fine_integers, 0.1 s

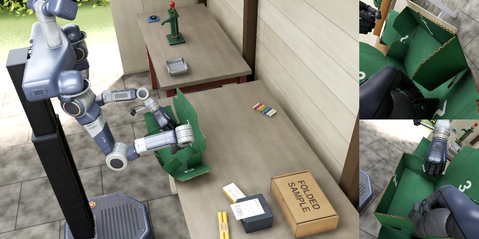R 432 -217 122, -4 0 -100, 0 100 0, 0, tips 34 64 102, 21 42 63, 5 40 64, -10 38 58, -22 38 54. L 441 37 46, 43 6 -90, -13 99 0, 0, tips 14 -39 124, 17 -51 124, 5 -51 124, -13 -50 121, -29 -49 109. Base. Camera 256 -1456 1314, 13 77 -62, 97 -22 -8
43166,-21711,12179,-1,-30994,-53,0,3424,6429,10206,2076,4191,6335,547,3977,6415,-1005,3788,5843,-2191,3784,5447,44144,3683,4560,-1701,26930,443,0,1370,-3923,12376,1722,-5118,12422,492,-5091,12431,-1315,-5021,12119,-2873,-4933,10866,0,0,0

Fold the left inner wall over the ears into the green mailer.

42752,-22287,9321,529,-30394,-67,0,3436,6499,10196,2075,4182,6366,548,3975,6424,-1010,3796,5822,-2164,3774,5504,43932,3677,3922,-1743,27077,439,0,2497,-7226,10666,1959,-3502,11667,502,-4132,11954,-1159,-4595,11933,-2794,-4813,10814,4,4,-1
